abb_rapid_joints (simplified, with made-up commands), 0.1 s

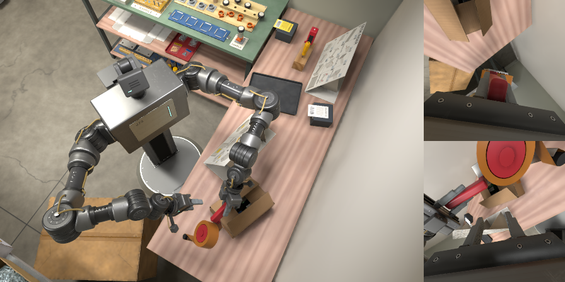R joints 118 35 -107 117 -40 8 16, 526 -70 1146, 24 59 -77, -20 -75 -64, 47. L joints 106 22 -94 93 -54 7 51, 616 13 1131, 28 -53 -80, 82 -29 49, 22. Torso joints 764. Base. Camera 753 -124 2342, -32 22 -92, 60 80 -2
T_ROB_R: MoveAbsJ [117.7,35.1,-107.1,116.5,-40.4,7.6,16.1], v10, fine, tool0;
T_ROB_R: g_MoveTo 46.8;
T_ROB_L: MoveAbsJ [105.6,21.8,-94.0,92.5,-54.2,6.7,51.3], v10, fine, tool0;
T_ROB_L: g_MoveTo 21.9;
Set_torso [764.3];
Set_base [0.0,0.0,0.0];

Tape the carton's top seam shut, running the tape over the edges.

T_ROB_R: MoveAbsJ [115.0,33.9,-109.0,119.9,-32.6,-3.8,-5.1], v150, fine, tool0;
T_ROB_L: MoveAbsJ [109.1,19.8,-97.7,87.8,-54.1,8.1,37.4], v200, fine, tool0;
T_ROB_L: g_MoveTo 0.6;
